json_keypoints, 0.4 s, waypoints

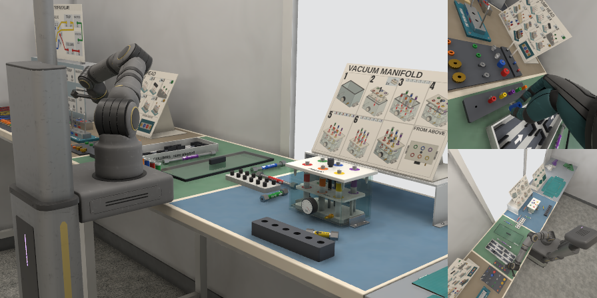R 303 530 124, 1 0 -100, 89 46 1, 2, tips 13 28 104, 13 49 105, 5 37 55. Base. Camera -721 -1450 553, 60 76 -23, 78 -62 0
{"arm": {"points": [302.3, 529.7, 243.6, 293.2, 525.2, 123.6, 312.6, 535.1, 123.7], "thumb": [12.8, 28.3, 104.4], "index": [13.3, 48.7, 105.4], "middle": [5.4, 36.6, 55.0]}, "base": [0.0, 0.0, 0.000]}

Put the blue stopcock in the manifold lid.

{"arm": {"points": [385.9, 386.0, 269.3, 376.3, 383.4, 149.3, 395.7, 388.4, 149.3], "thumb": [13.7, 35.0, 102.4], "index": [14.0, 42.5, 103.4], "middle": [5.3, 36.5, 54.9]}, "base": [-0.1, 0.3, 0.000]}
